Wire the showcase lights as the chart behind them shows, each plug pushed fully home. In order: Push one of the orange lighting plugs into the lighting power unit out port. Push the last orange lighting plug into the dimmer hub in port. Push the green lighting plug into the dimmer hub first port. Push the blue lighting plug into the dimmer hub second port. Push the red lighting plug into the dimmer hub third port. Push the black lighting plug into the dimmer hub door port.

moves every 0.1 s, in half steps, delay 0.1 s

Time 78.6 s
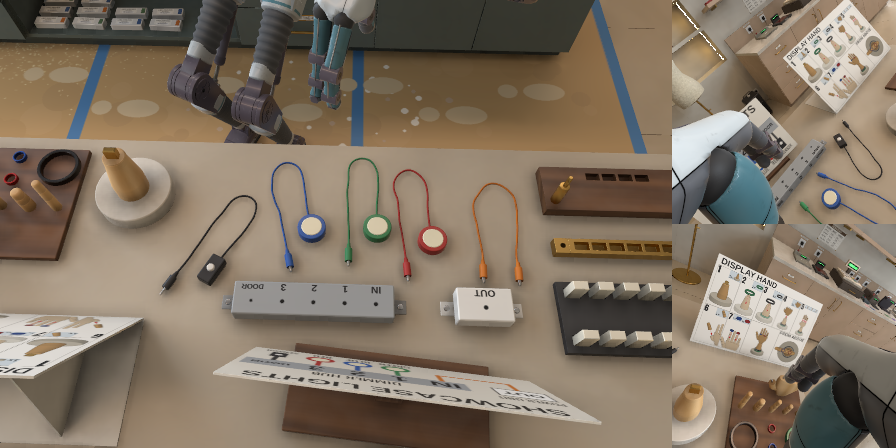C561 R384626404500600500458500409119t521486652i530630654m506630655e290587474 L502628381500600501541499591119t521514652i530370654m506370654e579648460

hold
Li499500500m500502500
Li497500500m500524498
Li494500500m500554482
Li493500499m502566454
Lm503547449
Lm502519464
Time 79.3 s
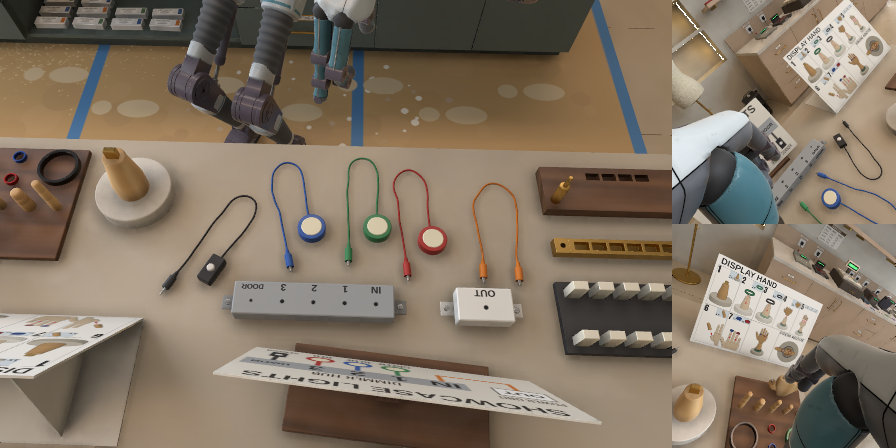C561 R384626404500600500458500409119t521486652i530630654m506630655e290587474 L502628381500600501541499591094t521514652i524372653m506426634e579648460

Lm501505486
Lm500502492
Li499501500m500500494
L503502499502492501500t500497501i500504501
L507506495507480504500t500493501i500506500
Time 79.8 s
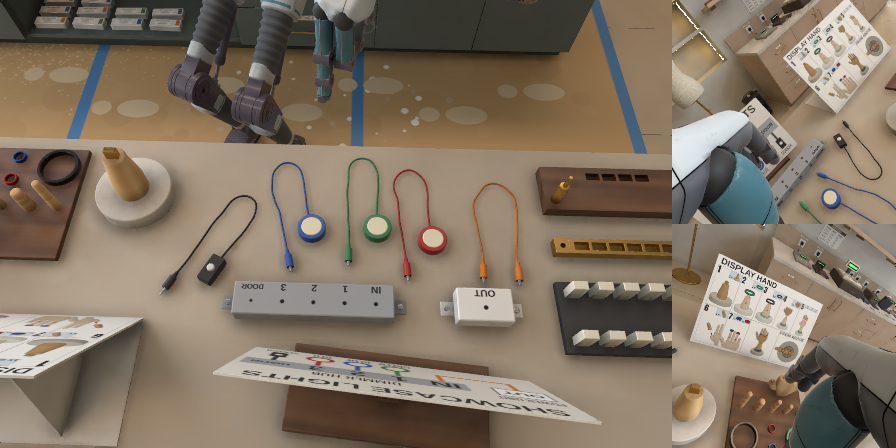C561 R384626404500600500458500409119t521486652i530630654m506630655e290587474 L502628381500600501541499591082t521514652i522376654m508446594e579648460

L520518489510466506500t500490501i500507499
L536532477514454508500t500489501i500507499
L551546472514450508500t500490500i500508499
L558552467510450506500t500490500i500509500
L562554464509450505500t500489500i500510496
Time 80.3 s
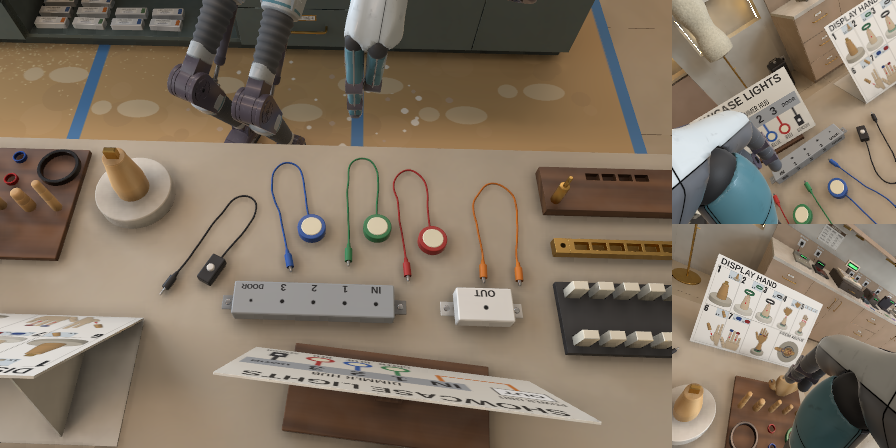C561 R384626404500600500458500409119t521486652i530630654m506630655e290587474 L509634377492599509509491599063t522500654i522388655m508445593e580649461

L563556463506450506500t500491498i501510490
L564560461504452505500t500490492i502510485
L564560461502454504500t501490486i502509485e504510521
L566560462501454503500t502490482i502509491e507508525
L567560460499454502500t502493487i502509496
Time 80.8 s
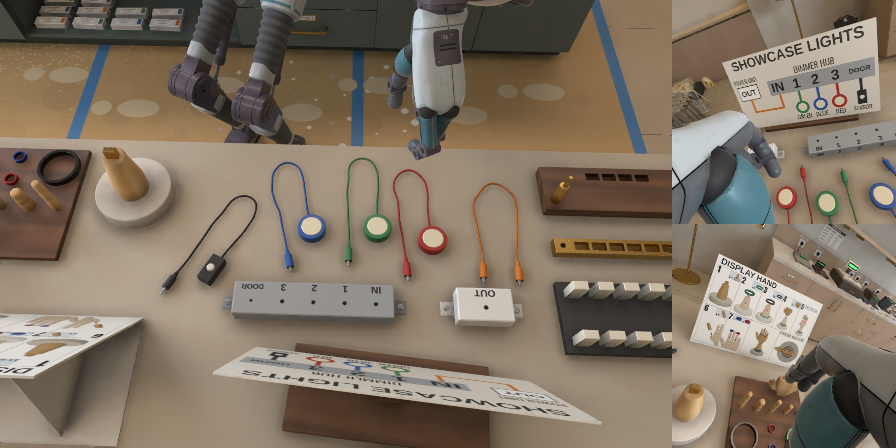C561 R384626404500600500458500409119t521486652i530630654m506630655e290587474 L525650367482598510466484593036t522482646i524407639m508445593e581654467

L567562460499454502500t501492493i501506499
L567562460497454501500t500491499i501505500
L567562460495456501500t500496501i500501500
L565562459493456500500t500499500i500505498m500500498
L564562461491454499500i500502500m500500501
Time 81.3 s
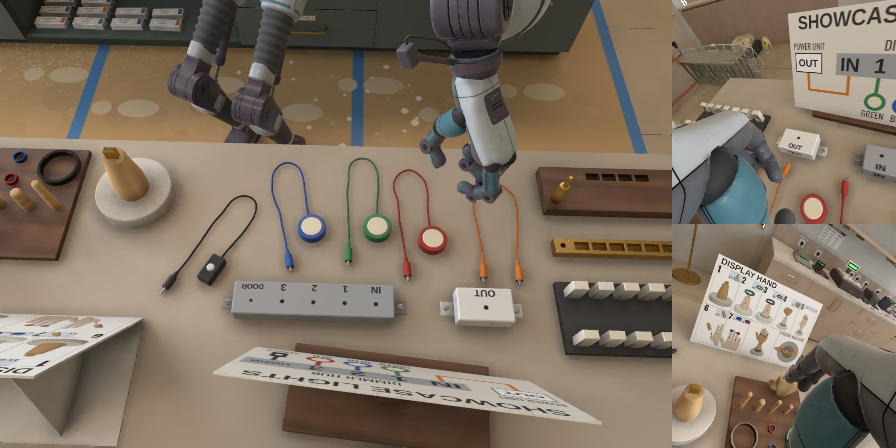C561 R384626404500600500458500409119t521486652i530630654m506630655e290587474 L543666356476597500431483570019t524470634i526416635m508445593e582657471

L562562460491454499500t500498499m500500501
L561564461489454498500t500496500i500499501e502490501
L561564462489454498500t500498499i500502499e500490496
L558564464488452497500t501492498i502508497m500500497e499492490
L552562465484452495500t500499500i500499500m500501500
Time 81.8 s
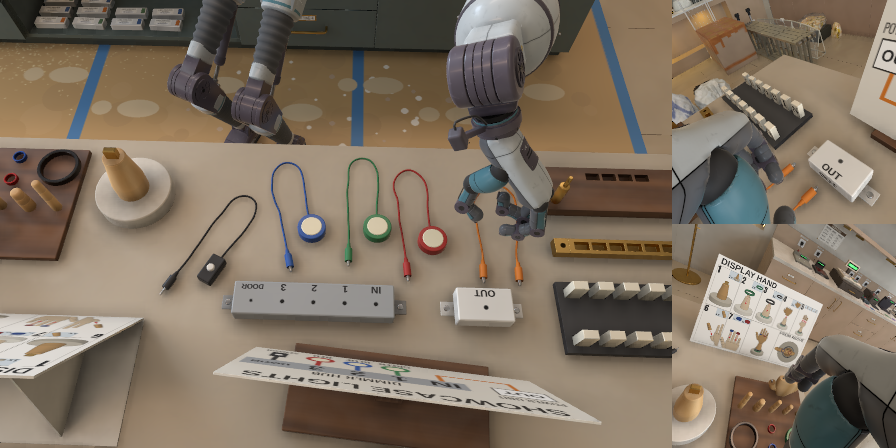C561 R384626404500600500458500409119t521486652i530630654m506630655e290587474 L561683345479596483408486537015t524468633i526418635m508445593e582656471

L542558471484456495500t500498500i500500501
L531548479486462496500t500502501i499495502m500500502
L520536486489474496500
L510528494493484496500
L504518498497492498500
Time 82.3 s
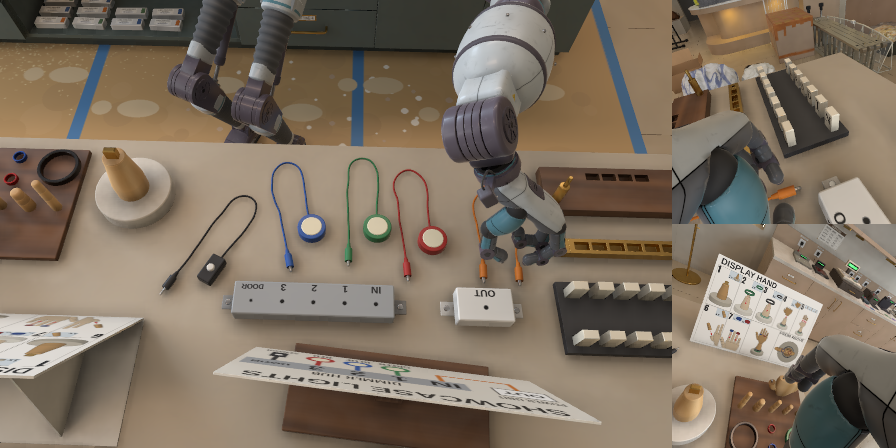C561 R384626404500600500458500409119t521486652i530630654m506630655e290587474 L571697337490594466400491503013t525465633i526418635m508446593e581655467

L501508498
L500502500
hold
hold
L507506500
L520518502
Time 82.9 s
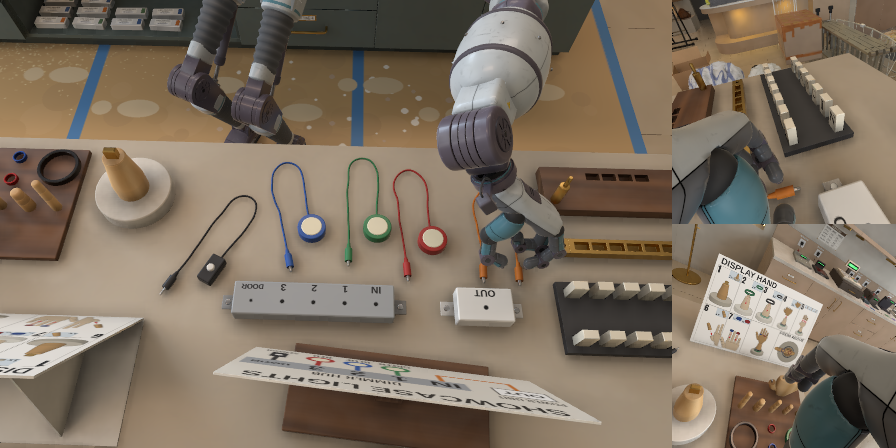C561 R384626404500600500458500409119t521486652i530630654m506630655e290587474 L572699337492593464400492499013t525466633i526418635m508446593e581654467

L524526502
L520528502
L512524500
L504520500
L500516500
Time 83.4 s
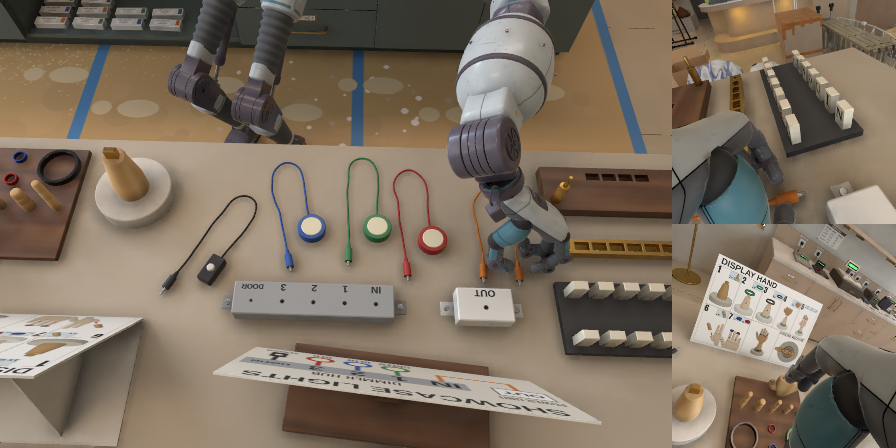C561 R384626404500600500458500409119t521486652i530630654m506630655e290587474 L577705337492593464400491499013t525466633i526418635m508446593e581656468

L500512500
hold
L498508499
Li499500501
hold
Li499499501
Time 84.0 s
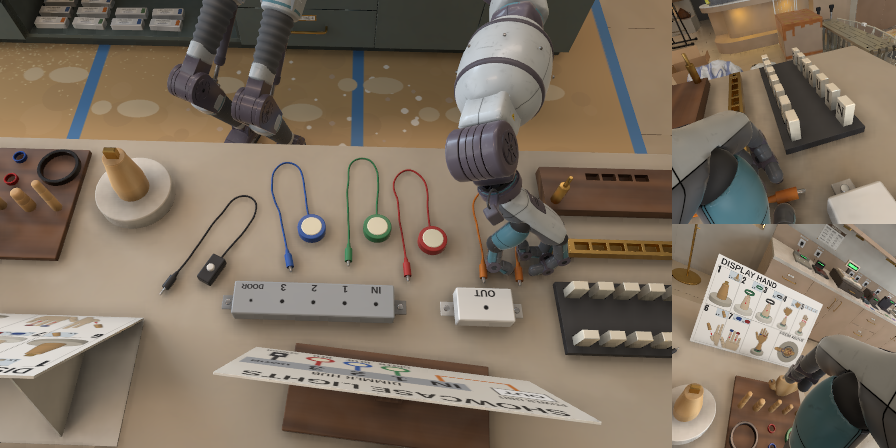C561 R384626404500600500458500409119t521486652i530630654m506630655e290587474 L577707337493593464400492499013t525466633i526418635m508446593e581656468

Lt499496500i500503501
Lt499495500i500504501
hold
Lt500498500i500504500
Li500504500
Lt500499500i500504500
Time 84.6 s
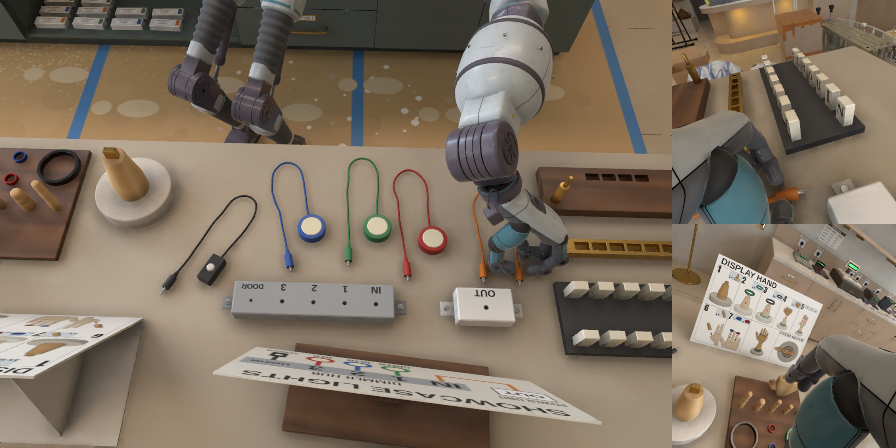C561 R384626404500600500458500409119t521486652i530630654m506630655e290587474 L577707337493593464400492499007t524461633i526422635m508446593e581656468

Lt500498500i500504501
Lt500497500i500503501
Lt500496500i500503501
Lt500496500i500504501
Lt501500500i500504501
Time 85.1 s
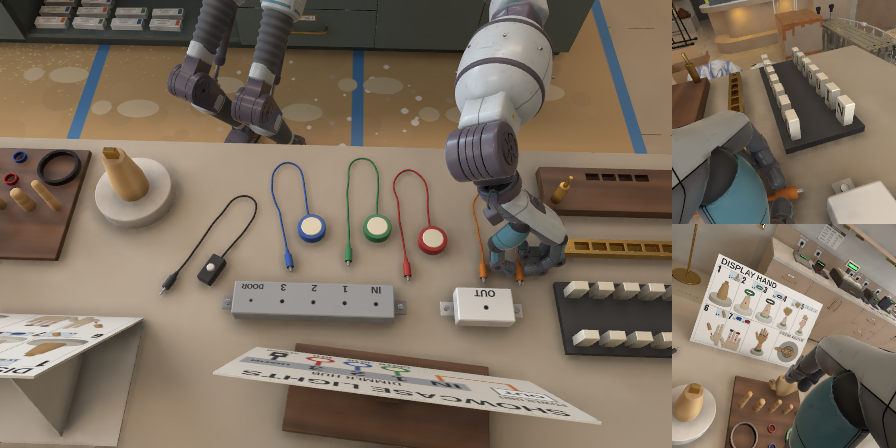C561 R384626404500600500458500409119t521486652i530630654m506630655e290587474 L577707337493593464400492499001t524458633i527427635m508446593e581656468

Lt500499499i500501500m500500499
Lt501495497i501504497m500500496
Lt501490496i501507496
Lt501491496m500500496
L500504500t501490496i501508497m500500496
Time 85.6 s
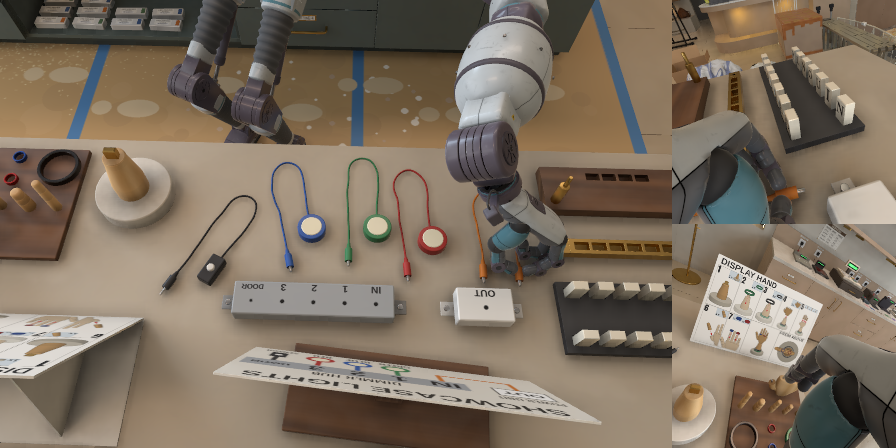C561 R384626404500600500458500409119t521486652i530630654m506630655e290587474 L577707337493593464400492499000t524456632i527429634m508446590e581656468

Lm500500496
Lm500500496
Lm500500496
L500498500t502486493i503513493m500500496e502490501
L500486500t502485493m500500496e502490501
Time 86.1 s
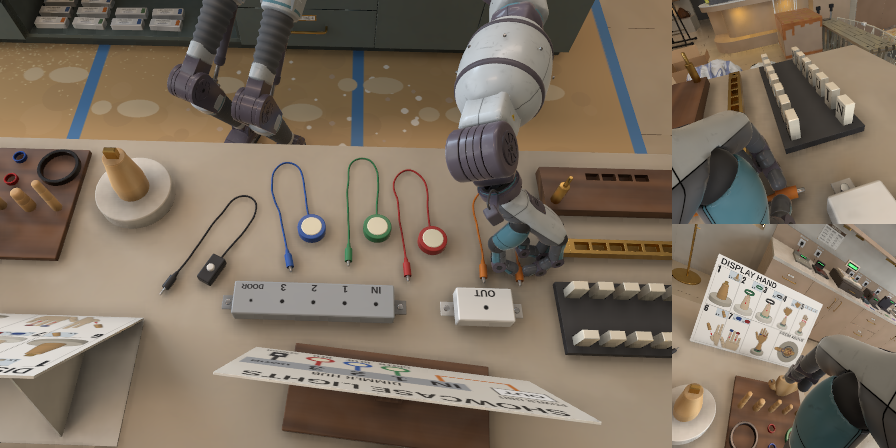C561 R384626404500600500458500409119t521486652i530630654m506630655e290587474 L577707337493593464400492499000t524456633i527430634m508445584e581656469

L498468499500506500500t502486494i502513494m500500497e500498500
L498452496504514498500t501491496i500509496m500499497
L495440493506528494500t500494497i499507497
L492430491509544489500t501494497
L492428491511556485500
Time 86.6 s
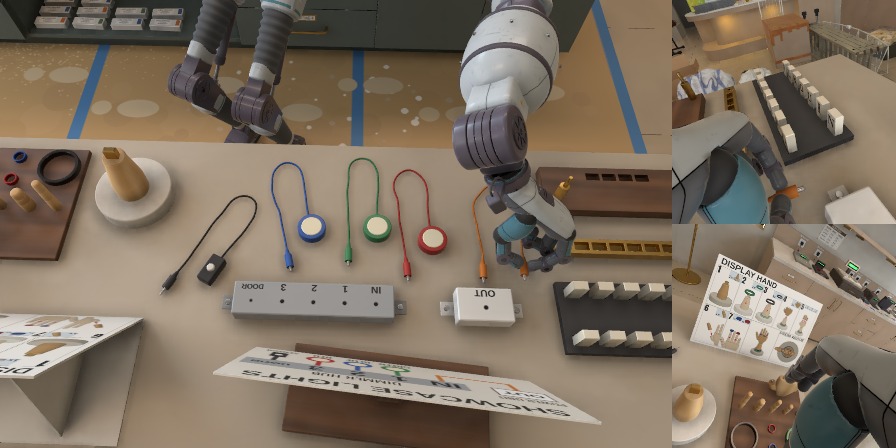C561 R384626404500600500458500409119t521486652i530630654m506630655e290587474 L576698336491594467401494510000t524455633i528429635m508445579e581655469

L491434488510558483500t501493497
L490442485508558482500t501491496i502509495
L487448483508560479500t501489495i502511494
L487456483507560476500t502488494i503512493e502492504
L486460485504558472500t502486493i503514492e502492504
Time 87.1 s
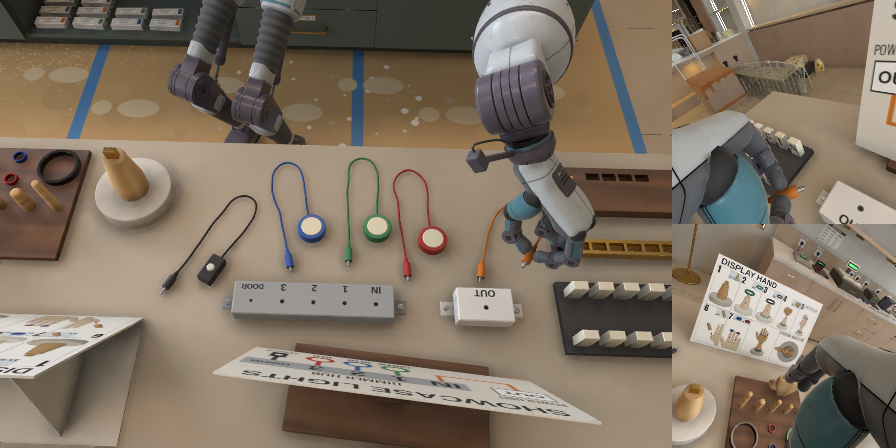C561 R384626404500600500458500409119t521486652i530630654m506630655e290587474 L573681333493598482420506560000t524455633i527430635m508444578e582655470

L484466484503558471500t503485492i503515491e502492504
L482472483501558470500t502485492
L485480482500556468500t502483492i502516491
L482484483499556465500
L482492483497554461500
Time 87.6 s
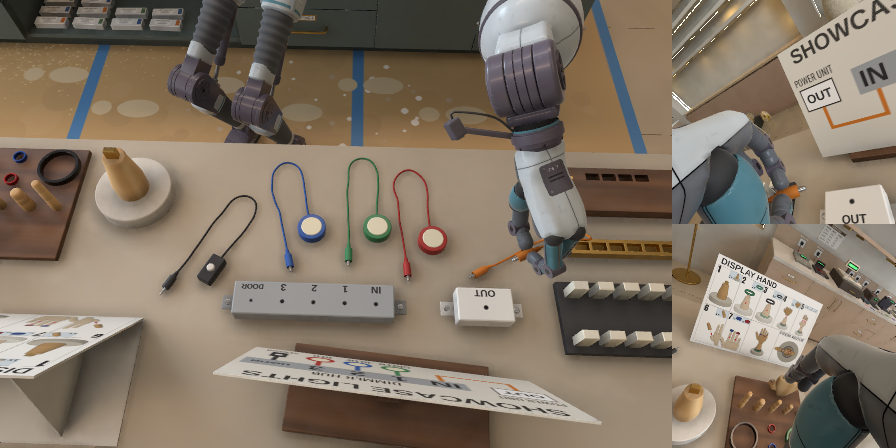C561 R384626404500600500458500409119t521486652i530630654m506630655e290587474 L570672329512598484466519592000t524455633i527430635m508444578e582653470

L482498483495552460500t502485492i503515491
L483504486493550459500t502484492i503516490
L483508486492550458500
L483514486490548457500t502484491
L483520486488546456500e506496522
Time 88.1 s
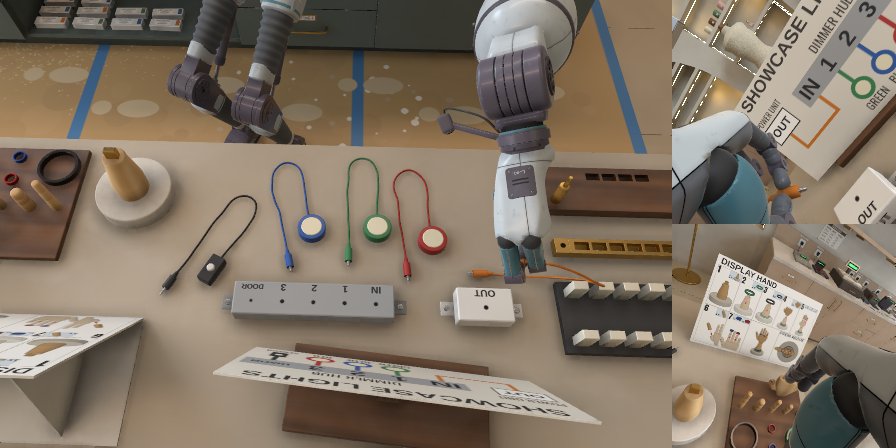C561 R384626404500600500458500409119t521486652i530630654m506630655e290587474 L566671324537587468523525594000t524455634i533430636m508444578e583654473

L484526488487544454500e505500524
L484532488486542453500e505502524
L485538489483540453500
L489544491481540452500t504483490i496515490
L491542492482534455500
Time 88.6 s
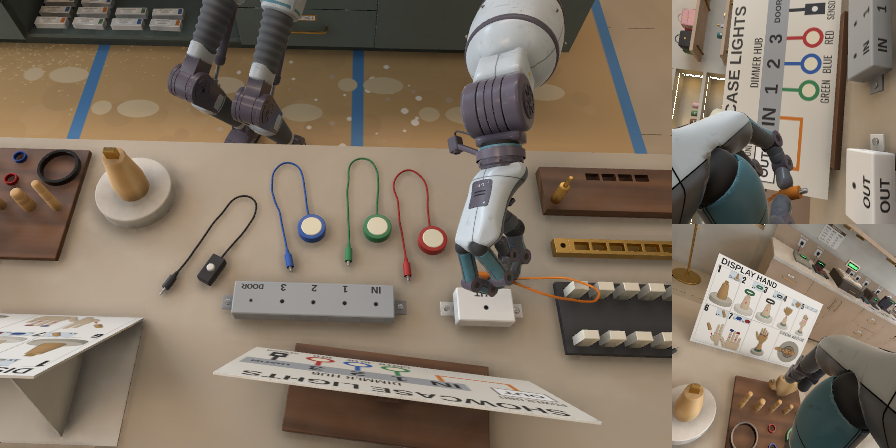C561 R384626404500600500458500409119t521486652i530630654m506630655e290587474 L562678319552561440567515573000t524455634i535431635m508444578e584654478

L493538496486526464500
L494530499489518475500t505485492i501514491
L496526500493512484500t504489495i501510494m500499499
L498516499496506491500t504492496i501507495
L500508500499502497500t503492496
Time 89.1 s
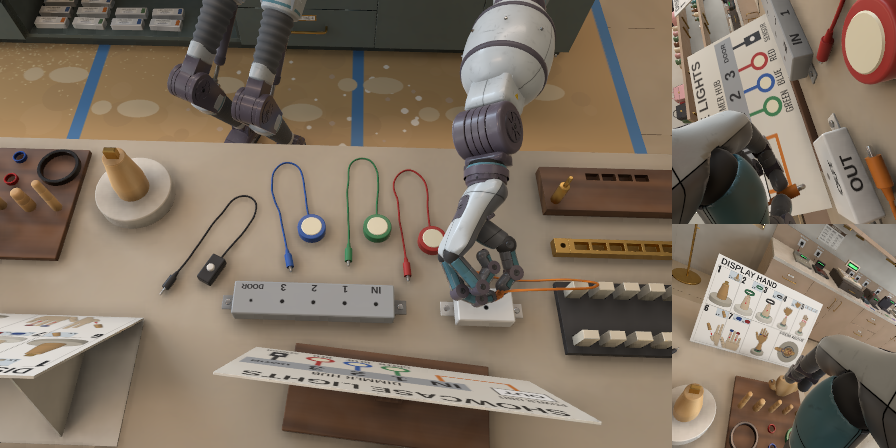C561 R384626404500600500458500409119t521486652i530630654m506630655e290587474 L560685317551537422583501555000t524455634i528430636m508444578e584655482

Lm500500501
Li501508496
hold
hold
hold
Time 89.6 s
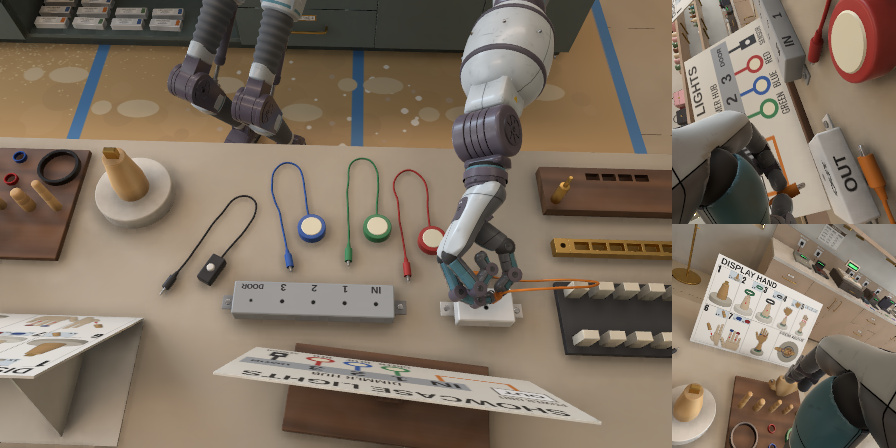C561 R384626404500600500458500409119t521486652i530630654m506630655e290587474 L560686317551536422584500554000t525455634i527429636m508444578e584656482

hold
hold
L498510496501500491500
L496520495500500484500
L496522495499500486500
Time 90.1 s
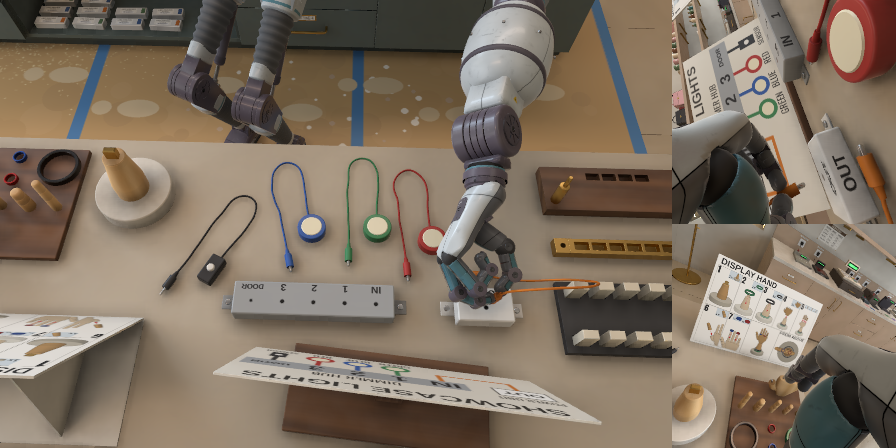C561 R384626404500600500458500409119t521486652i530630654m506630655e290587474 L560687317552535422584498554000t525455634i527429636m508444579e584656481

L497520498499500490500
L498516499
L500512500499500497500
L500506500
L499506502
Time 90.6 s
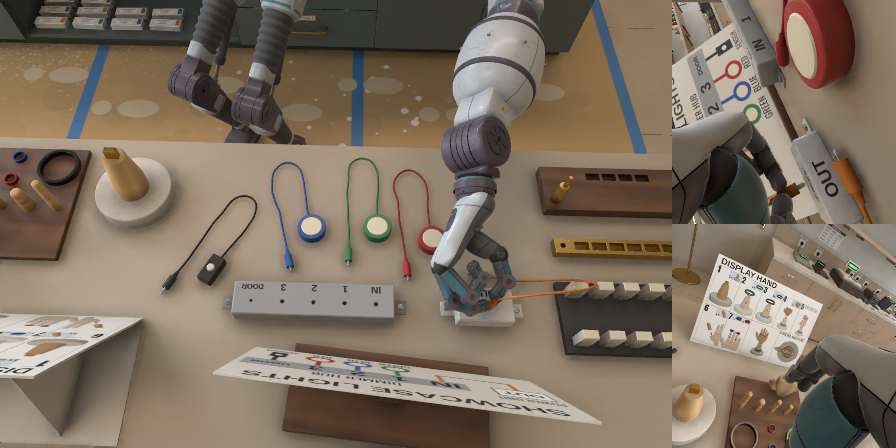C561 R384626404500600500458500409119t521486652i530630654m506630655e290587474 L559692316554530421583491554000t525455634i527429636m508444579e584659480

L499508502
L499508502
L500508500t502491496i502510495
L500510500t502489495i502511494
Lt502488494i503513493
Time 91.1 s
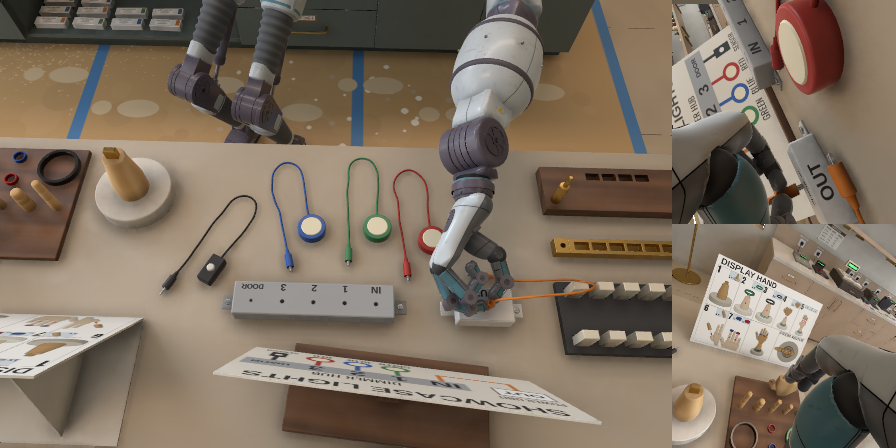C561 R384626404500600500458500409119t521486652i530630654m506630655e290587474 L559693317554529421583491554000t525455634i527429636m508444579e583660480

Lt503486493i503514491
Lt503485492i503516490
Lt503484492
hold
L503508499499500502500
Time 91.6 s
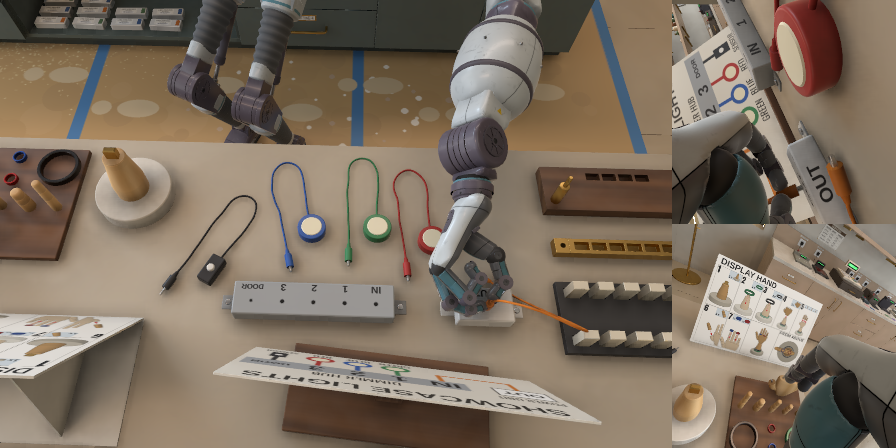C561 R384626404500600500458500409119t521486652i530630654m506630655e290587474 L558693317554529421584491554000t524455633i528430636m508444579e583660480

L502508501498500503500
L503512502498500503500
L503514502
L503516499
L504518498
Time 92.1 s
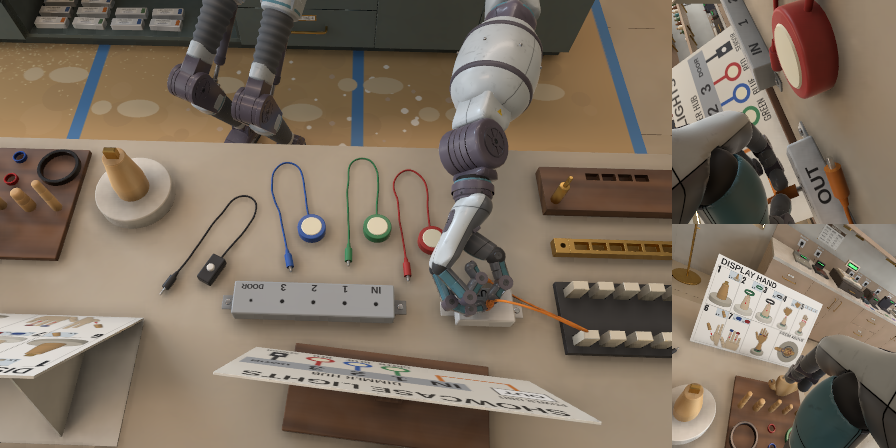C561 R384626404500600500458500409119t521486652i530630654m506630655e290587474 L558693317554529421584494554000t523455633i528429636m508444579e583662481

L503518499
L503520499
hold
L504518500
Lt508484492i502517489
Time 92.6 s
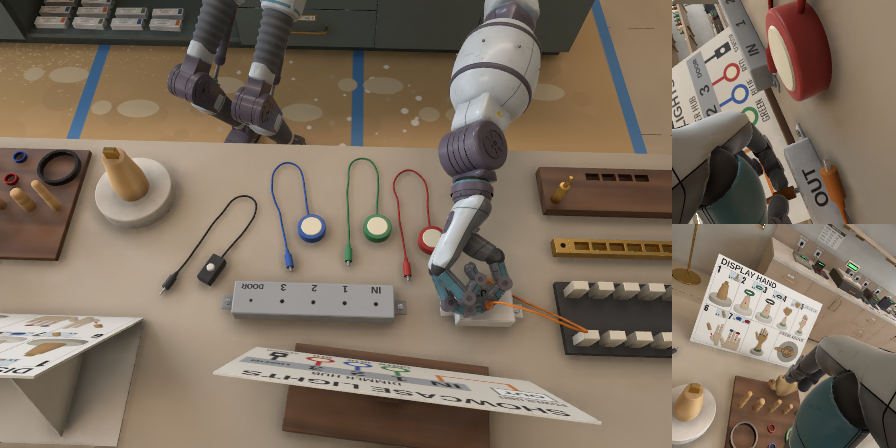C561 R384626404500600500458500409119t521486652i530630654m506630655e290587474 L558694317553529421584494554000t521454633i528429636m508444579e583662481

hold
hold
L504512500
L503510502
hold
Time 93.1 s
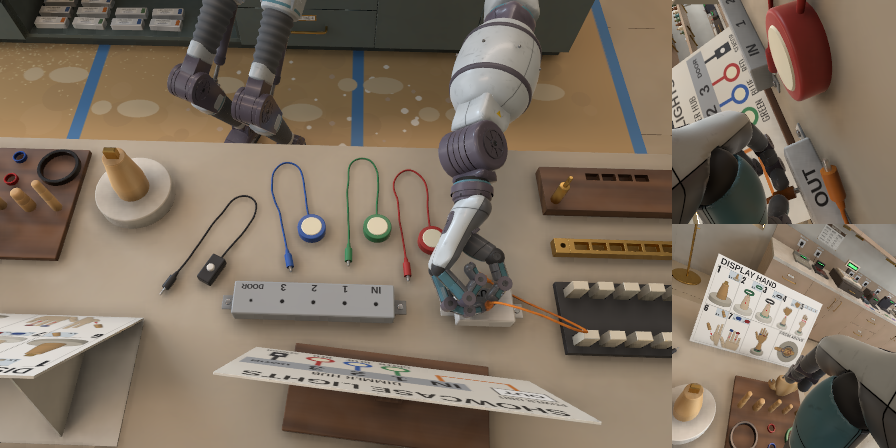C561 R384626404500600500458500409119t521486652i530630654m506630655e290587474 L558694316553529421584494554000t521454633i529430636m508444579e583662481

L503514502
L502516501
L501518498
L503522499
L503524502t509484492
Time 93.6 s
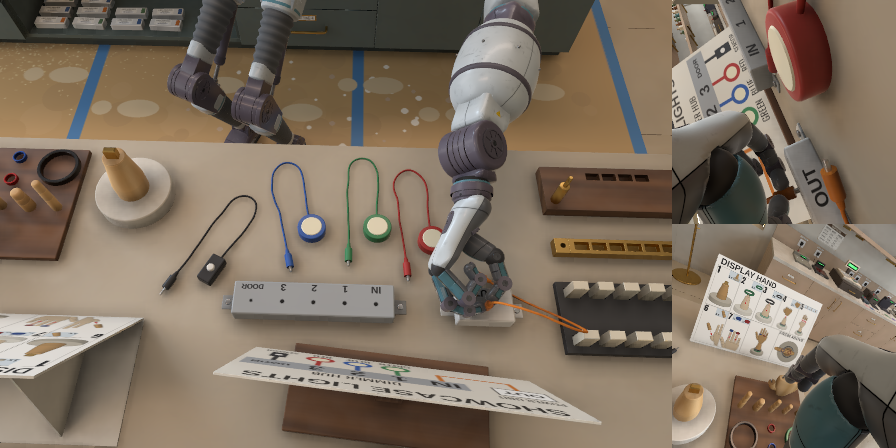C561 R384626404500600500458500409119t521486652i530630654m506630655e290587474 L558694316554529421584494554000t521454633i529430636m508444579e583663481

Lt505484491i501516490
hold
hold
hold
L503510499t505488494i502512493
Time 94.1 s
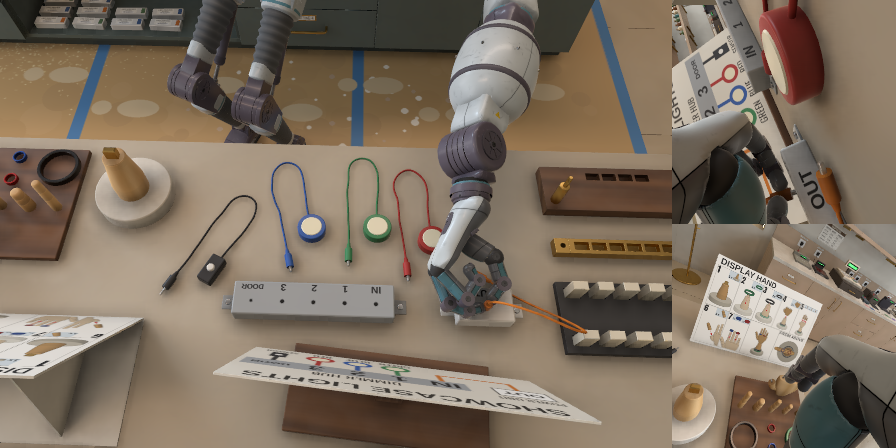C561 R384626404500600500458500409119t521486652i530630654m506630655e290587474 L558695317553529421584494554000t519455633i528430636m508444579e583663481

L501504498t502496498i501504498
L501502498t500501500i500499500
L501500498
L501500498498500499500t500501500
L501498498i500498500
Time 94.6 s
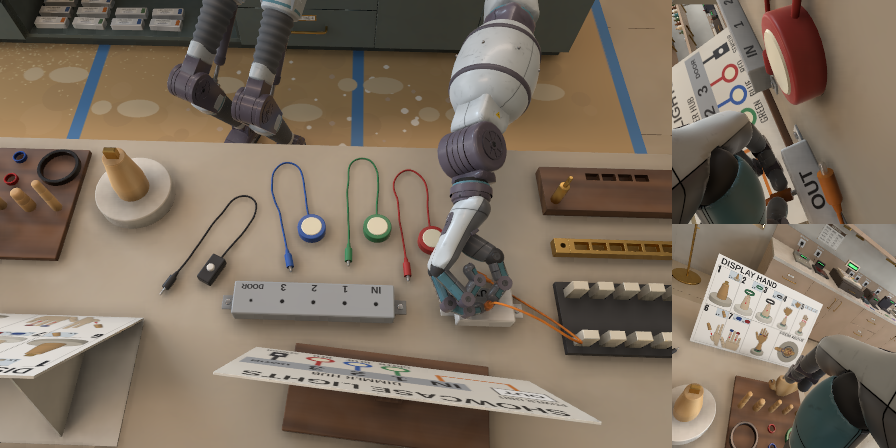C561 R384626404500600500458500409119t521486652i530630654m506630655e290587474 L558695317554530421584494554000t519456633i528429636m508444579e583662481

L500496500t501503500i500496500
L500492500t502507501i499492500m500501504
L500490500t504511500i499491499m500502509
L500488500t503507500m500502509
Lt502502500i499498500m500501508
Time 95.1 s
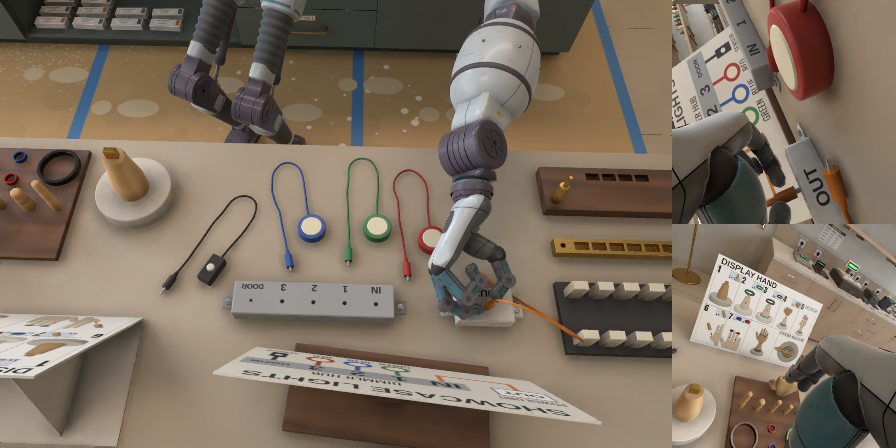C561 R384626404500600500458500409119t521486652i530630654m506630655e290587474 L558694316554529421584494554010t522463633i527421636m508445583e583662481

Li499500500m500500505
Lm500500504
Lt501499500
Lt501498500i500502500
L501496498t501495500i501505500
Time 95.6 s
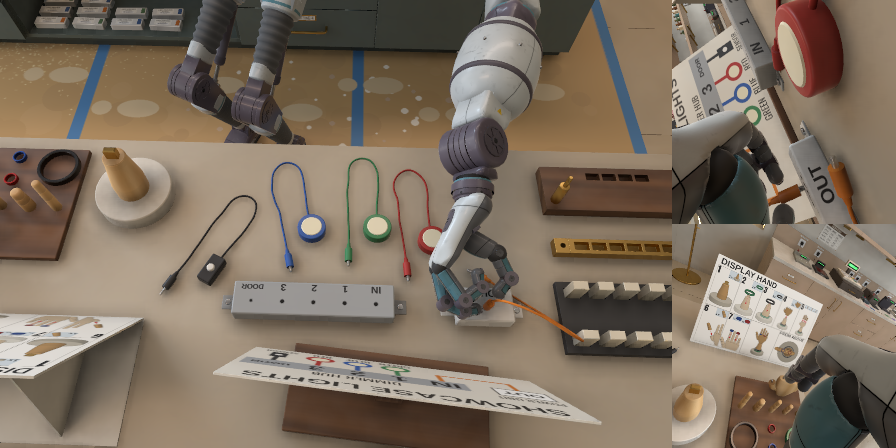C561 R384626404500600500458500409119t521486652i530630654m506630655e290587474 L558693316554529421584494554012t524465633i526419635m508446592e583662481

L502492497t500496500
L502492497t500497500i501505500
L503494499i500505500
L503496499t500498500i500505500
Lt500497500i501505500
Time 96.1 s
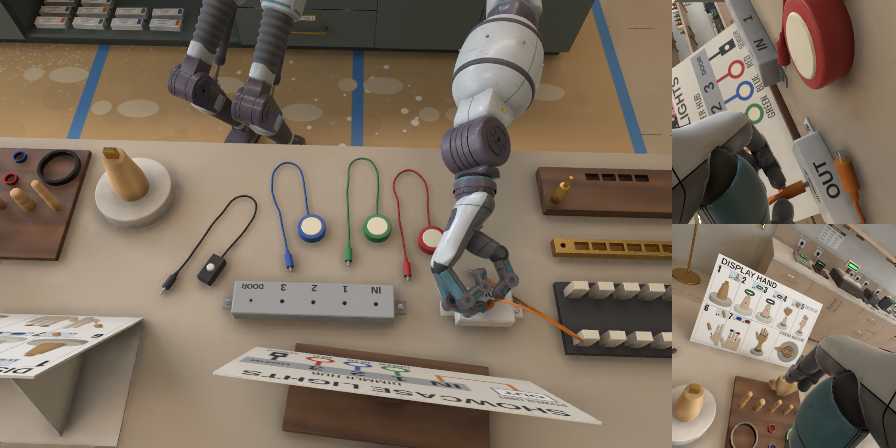C561 R384626404500600500458500409119t521486652i530630654m506630655e290587474 L559691316554529421584494554004t524460634i527427635m508446592e583661481

Lt500496500i501505500
L500498500t500496500i501505500
Lt500496500i500502500
L500500500t500496498i500503498m500500499
L500504500t501493495i501507495m500500496
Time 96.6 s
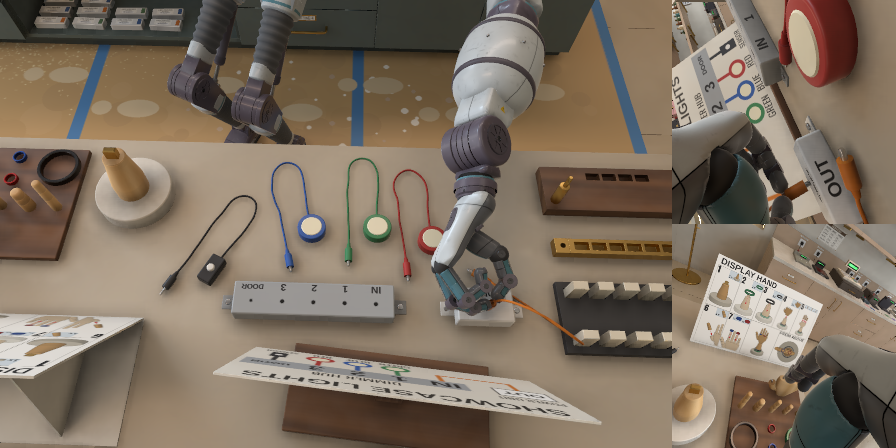C561 R384626404500600500458500409119t521486652i530630654m506630655e290587474 L559691316554529421584494554000t524456634i528431636m508446592e583660481

L500508500t501489493i502511493
L500510500m500500496
L502514501t502487493i502512493m500500496
L503516499t503484492i503515492m500500496
L504518500m500500496
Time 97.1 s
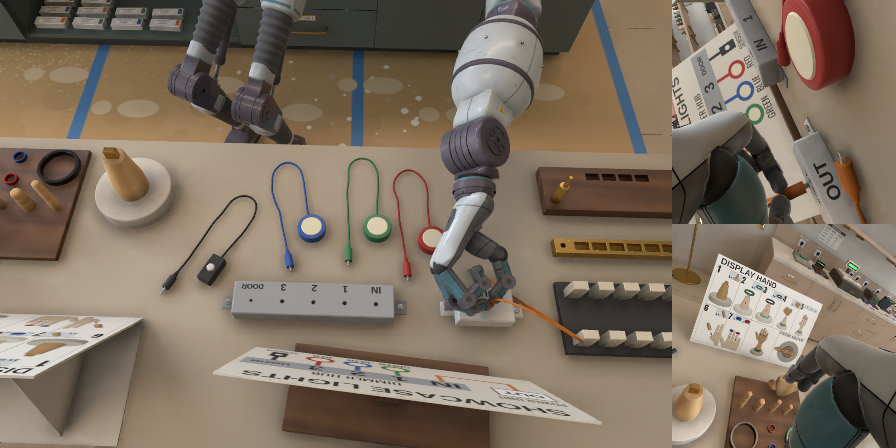C561 R384626404500600500458500409119t521486652i530630654m506630655e290587474 L559691316553528420584494554000t523456633i528432634m509446586e583661481

L503520502m500500496
L503522502t504483491i503515491m500500496
L506524501
L507526500i503516491m500499497
L507526500
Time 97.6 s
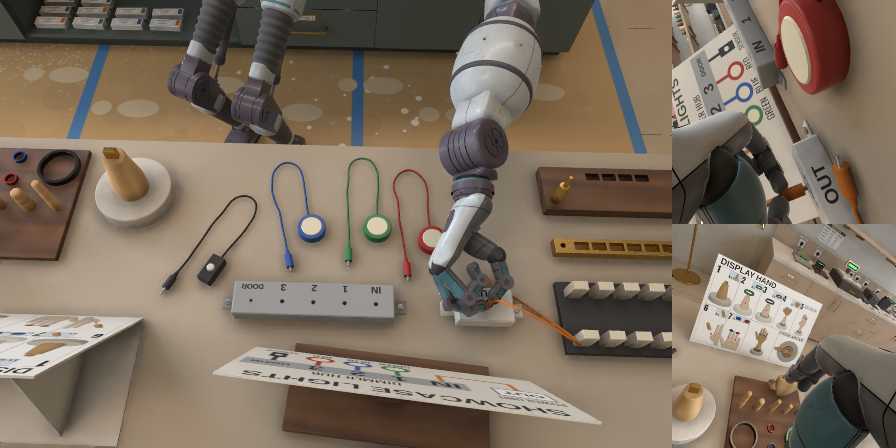C561 R384626405500600500458500409119t521486652i530630654m506630655e290587474 L558692316553528420584494554000t521455633i528433635m509446581e583662480

hold
hold
hold
L510520503
L511518504
hold
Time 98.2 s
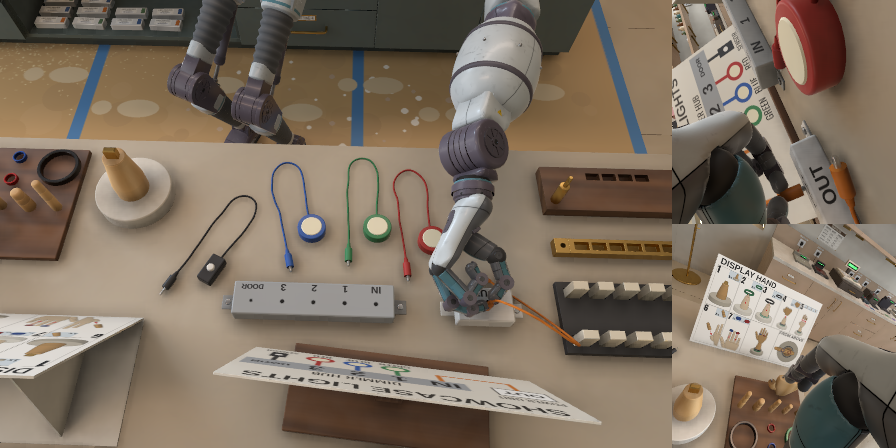C561 R384626404500600500458500409119t521486652i530630654m506630655e290587474 L558693316553528420584494554000t520455633i528433635m509445579e583662480

L509520501
L506520501
L508522502
hold
hold
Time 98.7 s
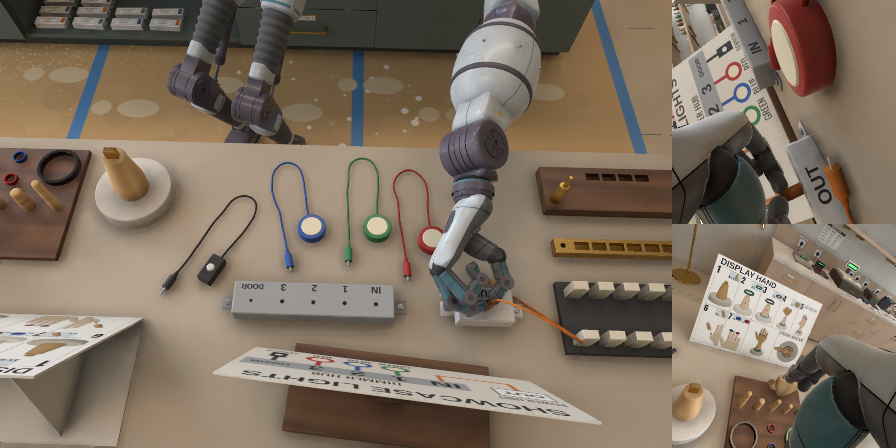C561 R384626405500600500458500409119t521486652i530630654m506630655e290587474 L559693316553528420584494554000t520455633i528433635m509445579e583663481

L504514500t506485492i503514492m500500501
L503508499t505495497i501503497m500501506
L503504499t504506501i499491500m500499509
L500500500t503509500i498486500m500498509
L500500500t503510501i498486501m500500508
Li499493501
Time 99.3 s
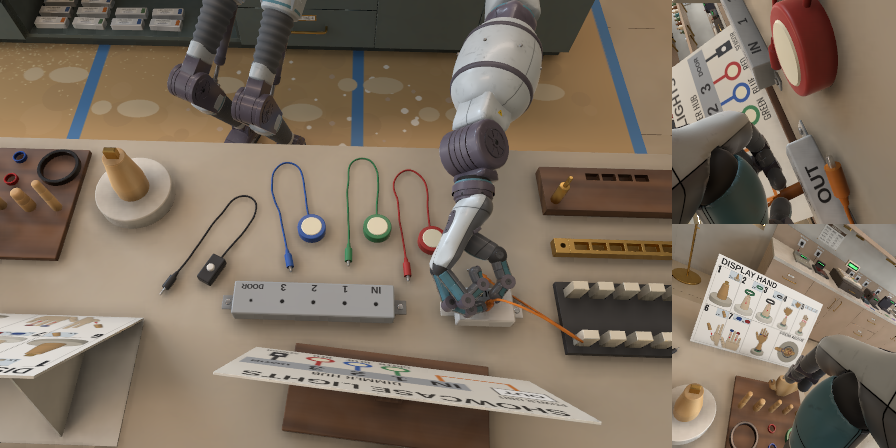C561 R384626404500600500458500409119t521486652i530630654m506630655e290587474 L559693316554529421584494554005t524460633i527425635m509444587e583662481

L500498500t500502500m500501503
L500498500i500501500
L500498500t499499500
L500498500t500499500
hold
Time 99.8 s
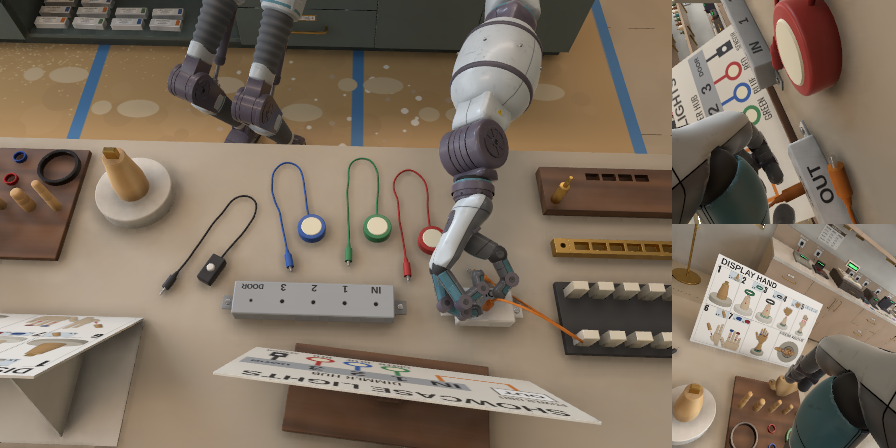C561 R384626404500600500458500409119t521486652i530630654m506630655e290587474 L559693316554529421584494554013t524466633i526418635m509445593e583662481

hold
hold
L488496516t500504500i500496500
L478492534503500502500t500508501i499493500
L473488542515500511500t500509501i499492500e509474521
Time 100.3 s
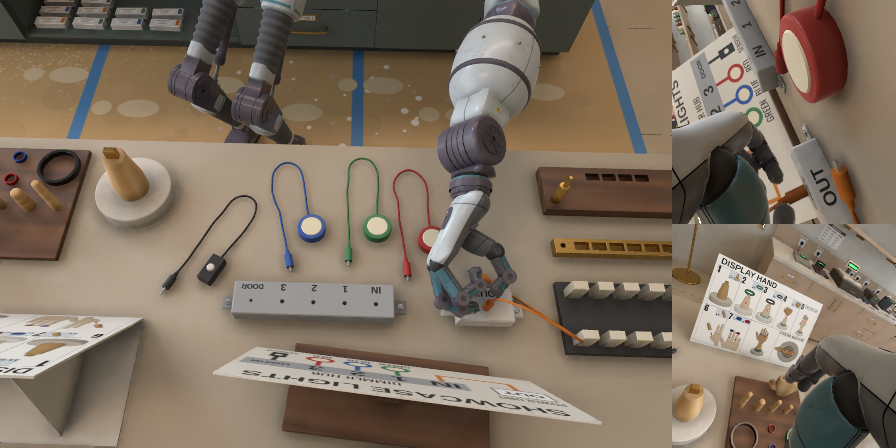C561 R384626404500600500458500409119t521486652i530630654m506630655e290587474 L557692318554529421584494554015t524467633i526416635m509445593e583662482

L473482542528500519500t500506500e512448511
L476478537534504522500t500502499e511436504
L480476530533510519500e509440501
L489478526531514518500e504464498
L507482525531516518500e500492496
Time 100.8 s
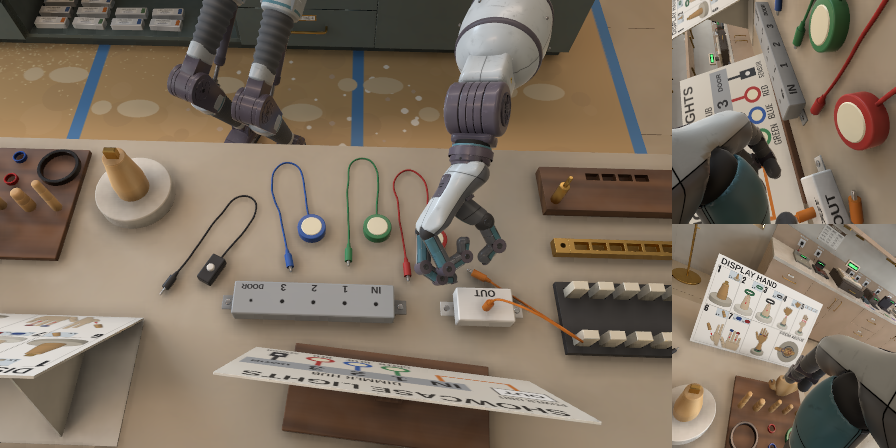C561 R384626404500600500458500409119t521486652i530630654m506630655e290587474 L551688329544555429587493549026t524474633i525410635m509445593e586651486

L520486521530520515500e497508489
L528498519532524516500
L539508516536524518500
L547528518540524518500
L545538514540526518500
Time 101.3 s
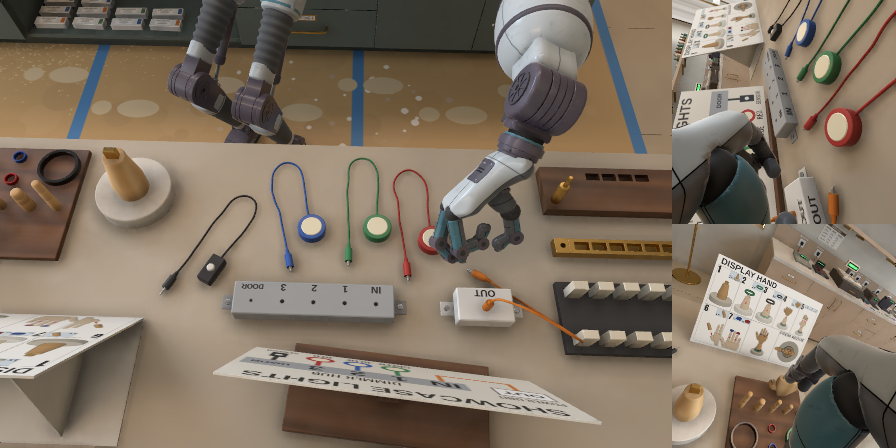C561 R384626404500600500458500409119t521486652i530630654m506630655e290586474 L557688336521579443596495529026t524474633i525410635m509445593e585651483

L538546510533522514500
L527548506526516511500
L514542504518510506500
L506532501511504502500
L502518501
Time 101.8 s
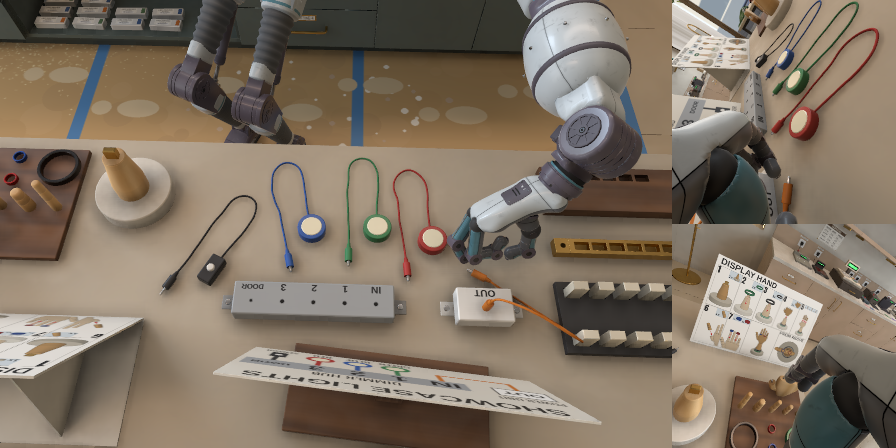C561 R384626404500600500458500409119t521486652i530630654m506630655e290586474 L563700339504592461599501512026t524474633i525410635m509445593e583648470

L502508501503500499500
hold
hold
L498500496
L488504481500498500500
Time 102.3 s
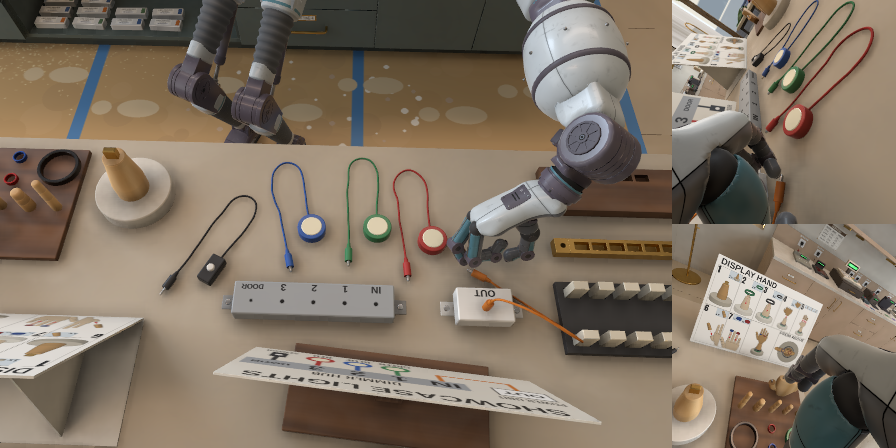C561 R384626404500600500458500409119t521486652i530630654m506630655e290586474 L564702339505593463599500512026t524474633i525410635m509445593e582648469

L480510467
L481512468500498500500
L487512479500496500500
L494514490
L499516497498498499500
